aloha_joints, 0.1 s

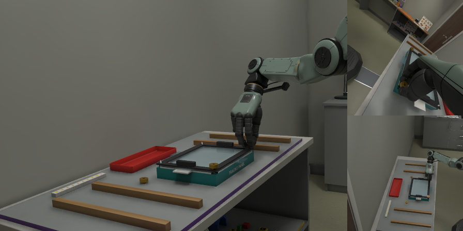R joints 54 41 50 34 -106 -112, 496 -403 81, 0 0 -100, 45 89 0, 15, tips 21 39 149, 31 72 150, 8 75 149, -14 52 67. Torso joints 692. Base. Camera 453 878 370, 22 -96 -15, -97 -22 -6
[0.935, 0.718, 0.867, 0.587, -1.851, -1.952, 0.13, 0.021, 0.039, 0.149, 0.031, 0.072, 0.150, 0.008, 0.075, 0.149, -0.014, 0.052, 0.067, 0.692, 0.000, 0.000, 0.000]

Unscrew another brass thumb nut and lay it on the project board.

[0.907, 0.822, 0.668, 0.520, -1.867, -2.164, 0.00, 0.017, 0.055, 0.144, 0.029, 0.065, 0.148, 0.008, 0.067, 0.146, -0.014, 0.052, 0.067, 0.692, 0.000, 0.000, 0.001]
